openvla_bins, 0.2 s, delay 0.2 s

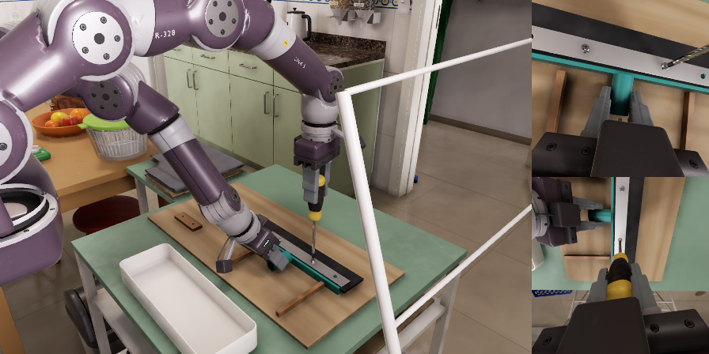R 101 32 871, 1 90 45, 60 -36 71, 29. L 22 183 952, 49 60 64, 64 25 -73, 28. Base. Camera 616, -1 -90 -44

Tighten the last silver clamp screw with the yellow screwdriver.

128 131 129 128 133 131 51 128 128 128 128 128 128 58 128 128 128
